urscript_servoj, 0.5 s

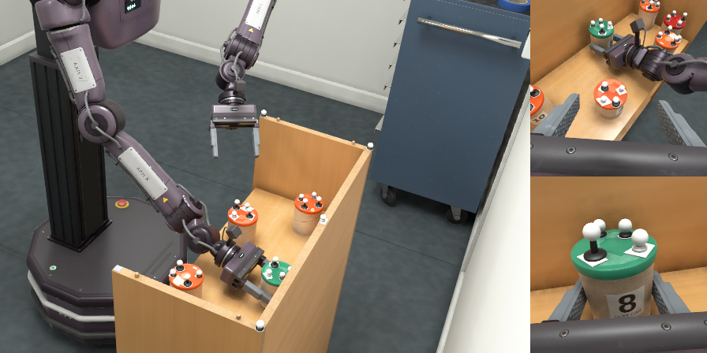R joints 24 11 -25 32 18 17 -148, 691 -304 41, 97 -8 -24, -9 -100 0, 70. L joints 77 31 -114 108 -7 -28 -95, 469 -89 214, 44 -64 -62, -82 -57 0, 92. Torso joints 699. Camera 1012 -1322 1109, -28 76 -58, 91 41 9
servoj([0.4202, 0.1969, -0.4372, 0.5555, 0.3167, 0.2962, -2.5884]) # right
rq_move(92) # right
servoj([1.3426, 0.5340, -1.9951, 1.8853, -0.1241, -0.4802, -1.6500]) # left
rq_move(42) # left
set_torso([0.699])

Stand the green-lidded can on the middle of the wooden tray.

servoj([0.3508, 0.2532, -0.4506, 0.7385, 0.3168, 0.1935, -2.5844]) # right
rq_move(114) # right
